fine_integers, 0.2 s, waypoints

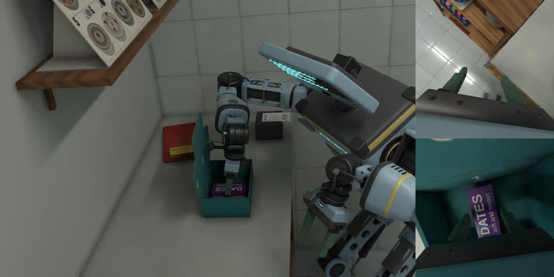R 463 -209 868, 20 -11 -97, -46 -89 1, 66. L 432 302 993, 41 0 -91, -1 -100 0, 77. Base. Camera 935 1163 1862, -26 -84 -48, -93 35 -11
46327,-20880,86849,29788,-7241,3333,6616,43192,30158,99344,30688,-100,6655,7658,0,0,0

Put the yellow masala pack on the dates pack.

45935,-21791,91606,29801,-7234,3327,6616,43129,30268,99377,30716,-215,6623,7658,8,-6,0
